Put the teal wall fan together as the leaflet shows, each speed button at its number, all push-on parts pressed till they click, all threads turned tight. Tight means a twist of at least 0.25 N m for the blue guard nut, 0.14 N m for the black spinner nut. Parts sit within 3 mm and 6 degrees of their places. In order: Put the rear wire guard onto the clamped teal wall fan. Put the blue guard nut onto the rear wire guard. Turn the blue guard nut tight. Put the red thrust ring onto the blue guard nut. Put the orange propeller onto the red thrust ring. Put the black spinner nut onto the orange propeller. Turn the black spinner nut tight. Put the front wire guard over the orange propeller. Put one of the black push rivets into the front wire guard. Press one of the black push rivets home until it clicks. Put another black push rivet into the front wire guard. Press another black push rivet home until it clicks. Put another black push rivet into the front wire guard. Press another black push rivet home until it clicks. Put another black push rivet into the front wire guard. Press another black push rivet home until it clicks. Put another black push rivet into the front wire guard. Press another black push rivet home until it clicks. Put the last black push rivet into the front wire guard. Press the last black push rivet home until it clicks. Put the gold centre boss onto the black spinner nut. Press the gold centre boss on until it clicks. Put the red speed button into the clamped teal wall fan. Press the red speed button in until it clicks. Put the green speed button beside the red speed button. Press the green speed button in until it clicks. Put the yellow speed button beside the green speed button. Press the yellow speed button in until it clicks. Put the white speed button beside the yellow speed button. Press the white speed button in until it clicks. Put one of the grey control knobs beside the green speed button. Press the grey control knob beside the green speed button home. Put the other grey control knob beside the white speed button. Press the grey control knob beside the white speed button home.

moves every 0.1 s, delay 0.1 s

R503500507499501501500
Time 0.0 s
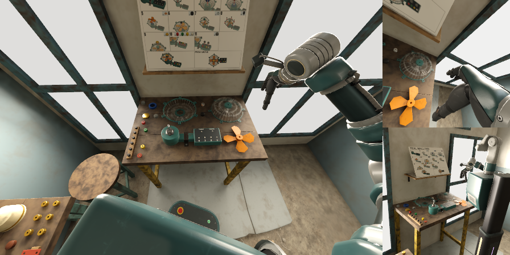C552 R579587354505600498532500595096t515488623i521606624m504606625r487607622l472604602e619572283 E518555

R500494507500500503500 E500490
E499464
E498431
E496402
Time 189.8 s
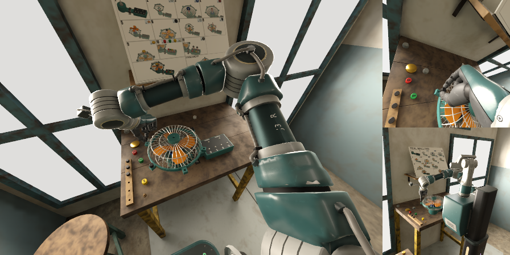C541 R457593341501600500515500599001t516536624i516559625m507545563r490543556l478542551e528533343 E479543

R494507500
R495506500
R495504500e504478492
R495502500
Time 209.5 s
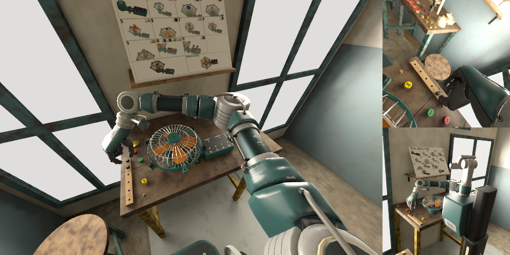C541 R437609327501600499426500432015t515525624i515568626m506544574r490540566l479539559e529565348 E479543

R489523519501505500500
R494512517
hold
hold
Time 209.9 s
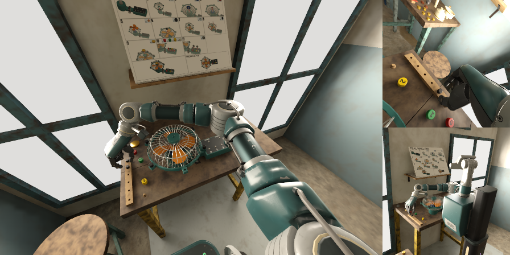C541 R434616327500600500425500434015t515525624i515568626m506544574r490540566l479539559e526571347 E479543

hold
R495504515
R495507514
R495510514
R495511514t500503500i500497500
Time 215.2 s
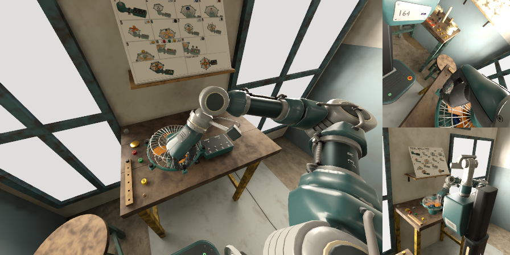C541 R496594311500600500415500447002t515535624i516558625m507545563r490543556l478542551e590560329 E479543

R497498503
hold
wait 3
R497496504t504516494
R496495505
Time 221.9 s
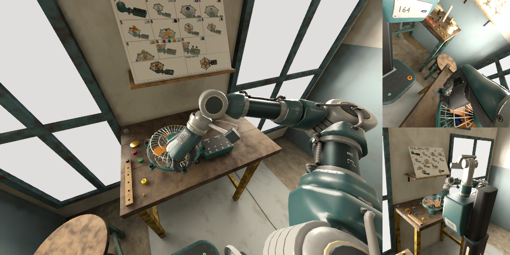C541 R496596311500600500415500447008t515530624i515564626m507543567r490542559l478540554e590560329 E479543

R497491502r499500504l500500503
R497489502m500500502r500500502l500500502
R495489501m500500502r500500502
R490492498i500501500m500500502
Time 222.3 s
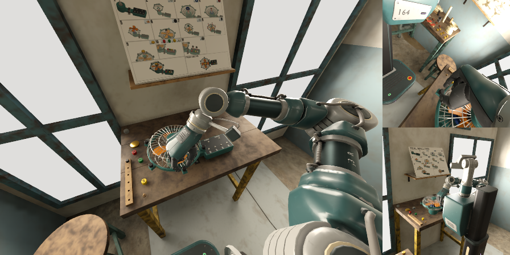C541 R496594311499600500415499447009t515530624i515564626m507543571r490541564l478540558e590559329 E479543

R486496494m500500502r500499501l501500501
R488499496m499500502r500499501
R493501500l500499501
R497504502
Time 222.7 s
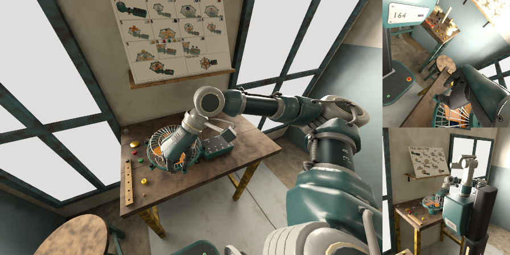C541 R493593308500600500415500447009t515530624i515565626m506543573r490540566l479540559e587559331 E479543

R497506502
R497507502
R497509502t500499501
R497509502499500500500l501500500
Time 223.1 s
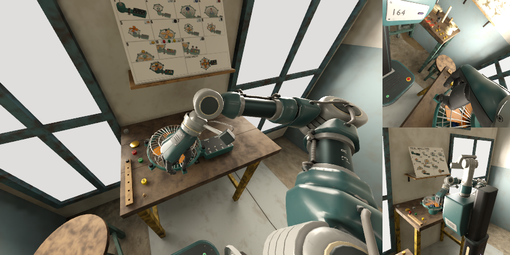C541 R492594309499600500415500447010t515530624i516565626m506543574r490540566l478539560e587560332 E479543

hold
R498502502
R498495502
R498493502
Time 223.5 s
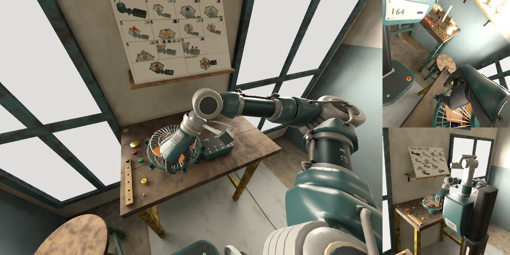C541 R492594309500600500415501447010t515530624i516565626m506543574r490540566l479539560e586559332 E479543

hold
hold
hold
R495488502t500499500i499501500
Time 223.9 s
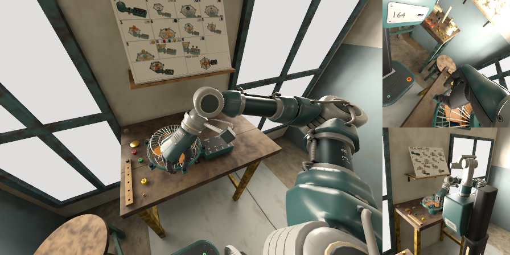C541 R493593308500600500415500447010t515529625i516565626m506543574r490540566l479539560e587559331 E479543

R492480501500501500500t500497500i499503500
R482477500501503500500
R470481499501505500500e490472504
R455486501502508501500e477469511
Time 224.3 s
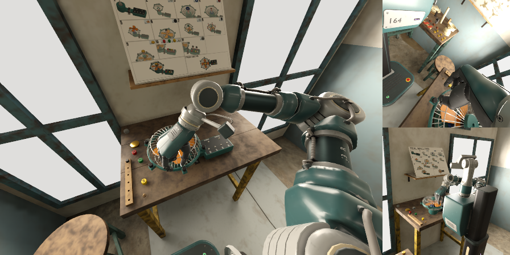C541 R490588308500600500414500449014t515527625i515567626m506543574r490540566l479539560e584557333 E479543

R443493504503510501500e466466515
R438501511503510502500
R438506519503509502500
R441512526503508502500
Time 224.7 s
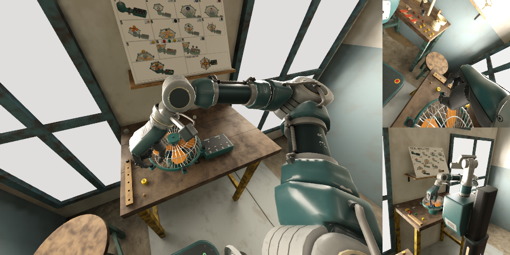C541 R471586309500600505409502459015t515526625i515567626m506543574r490540566l479539560e567551342 E479543

R444517530503508502500
R447523534503508503500
R449526536503507503500e471489503
R452530539503507502500
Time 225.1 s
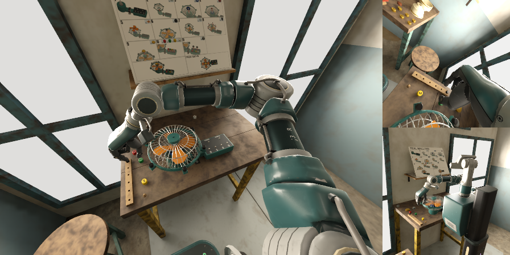C541 R447595321499600509404501471015t515526625i515567626m506543574r490540566l479539560e545554348 E479543

R456532540504506502500
R465534536504505502500
R475533530503504501500
R485529521
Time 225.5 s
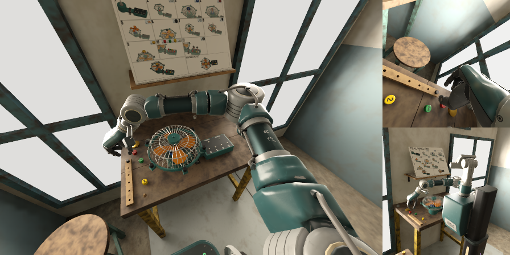C541 R434607332498599512402500479015t515526625i515567626m506543574r490540566l479539560e535559348 E479543

R492525513502500500500
R496515509
hold
hold
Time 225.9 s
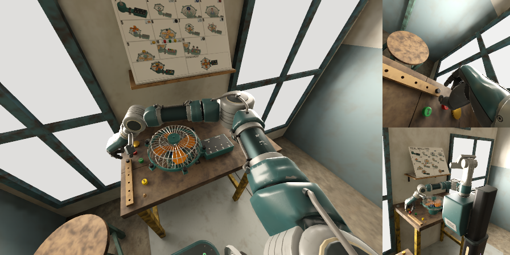C541 R431616336497599514402500480015t515526625i515567626m506543574r490540566l479539560e533564348 E479543

hold
R496504506
R497507505
R497511505
R497512505501499498500t500505500i500495500
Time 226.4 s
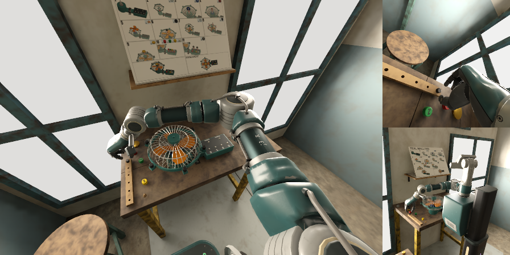C541 R431618335497599514402500480015t515526625i515567626m506543574r490540566l479539560e533566348 E479543

R497511505t500507500i500493500
R496507506t500507500i501493500
R496504506t500506500i501493500
Rt500506500i501493500
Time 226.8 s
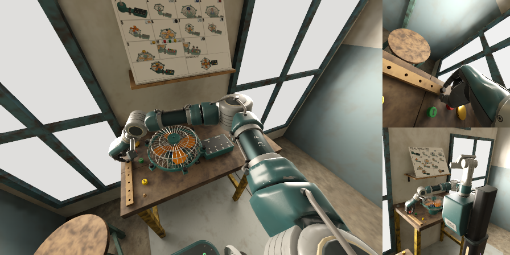C541 R431621335498599514402501480005t515532625i515561626m506543574r490540566l479539560e532567348 E479543

Rt500502499i500497499
Rt501508497i501491497m500500499r500500499l500500499
Rt502515495i503485494m501500497r500500497l500500497
Rt502519493i503482492l501500497
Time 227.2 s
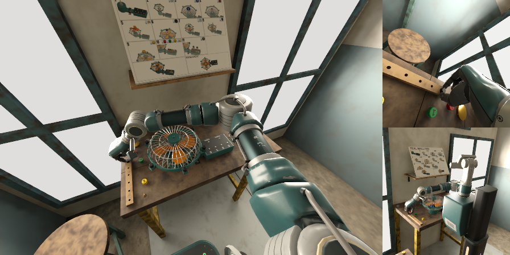C541 R431621335498599514402501480002t515534625i516559626m506543574r490540566l479539559e532567348 E479543

Ri503482493m500500497r500500497
Rm500500497r500500497l501501497
Rt502517494m500500497
Rt502516494m500500497r500500497l500500498
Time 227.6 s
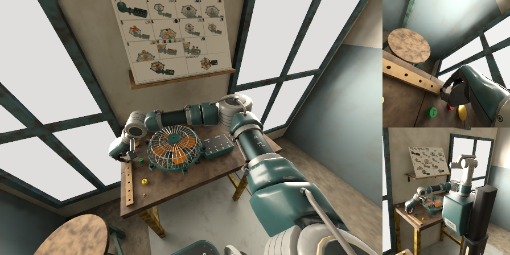C541 R431622335498599514402501480000t515536624i516558626m506543569r490540561l479539555e532567348 E479543

Rt501511496i502487495m500500497r500500497l500500498
Rt501506498i501491497m500500497l500500498
R497502505t501507498m500500497r499501498l500501498
R497503504m500501498
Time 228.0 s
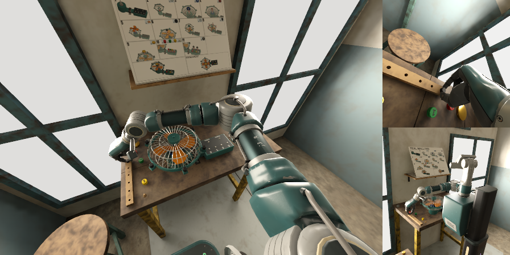C541 R431622335498599514402501480002t515534624i516558626m507544565r490540558l479540552e532567348 E479543

R498504503r500502499l500501499
R497505503500499499500t502510497i502490496m500501499l500501499
Rt502512497i502488496
R497504503t503513496i502486495r499501499
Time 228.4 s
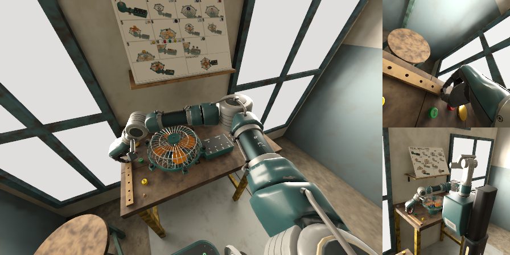C541 R431622334497599514402500480002t514535624i516558625m507545564r490542557l478541551e532567348 E479543

Rt504515495i503484494m500500499r499501499
R497503504t504517494i503482493
R497497504
R498488504
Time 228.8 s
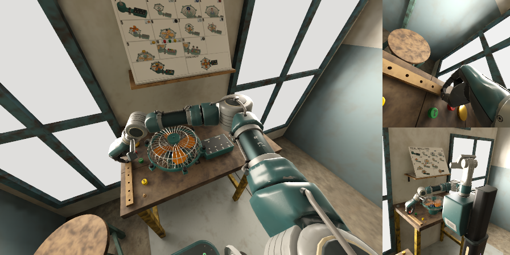C541 R431622334498599514402500480001t513536624i516558626m507545563r490543556l478541551e532567348 E479543

R501478509501500500500e516466500
R507471515501501500500
R517468526501502501500
R525466535501504502500
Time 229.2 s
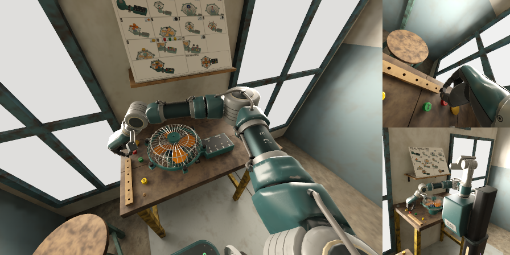C541 R436609339497599515402500482001t515535624i516558625m507545563r490543556l478541551e538560348 E479543

R532467542502505503500t502514496i503485495l500501500e555470493
R534468544502505503500t502508498i502490497e558469489
R536470544503504503500t501507498i501491497
R538475541
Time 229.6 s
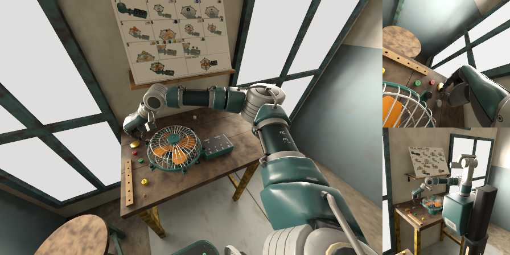C541 R448599352493598519401496487002t516535624i516558626m507545563r490543556l478542551e549557347 E479543

R542478536500501499500l501499500
R545483530497498497500m500500501
R541488523496497496500e548482480
R534492518495496495500t500509497
